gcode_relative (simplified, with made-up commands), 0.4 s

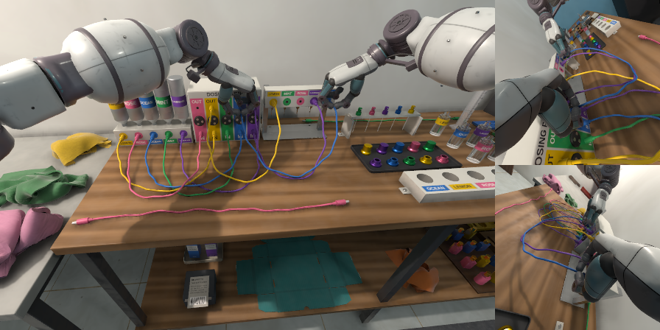R 929 -336 939, 17 7 -98, 11 99 9, 0, tips 24 48 134, 27 69 135, 9 54 88. L 927 -39 928, 18 -6 -98, -14 99 -9, 0, tips 25 -48 134, 28 -68 136, 8 -54 87. Base. Head -5 38. Camera 263 -7 1247, 78 -6 -62, -8 -100 0

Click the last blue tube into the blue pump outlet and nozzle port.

T1 G91 G1 X5.9 Y0.2 Z-0.4
T2 G91 G1 X6.1 Y-0.6 Z0.0
